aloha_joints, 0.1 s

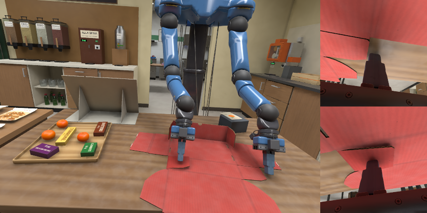R joints -14 29 52 -11 -50 21, 700 -99 27, 54 -2 -84, 5 100 0, 0. L joints 2 30 50 3 -48 -6, 713 232 22, 53 -2 -85, 4 100 0, 0. Torso joints 717. Base. Camera 1261 -148 424, -95 -7 -32, -10 99 6
[0.042, 0.518, 0.872, 0.059, -0.836, -0.109, 0.00, -0.239, 0.507, 0.903, -0.199, -0.870, 0.373, 0.00, 0.717, 0.000, 0.000, 0.000]

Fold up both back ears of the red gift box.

[0.043, 0.536, 0.819, 0.061, -0.803, -0.113, 0.00, -0.239, 0.518, 0.867, -0.199, -0.853, 0.376, 0.00, 0.717, 0.000, 0.000, 0.000]
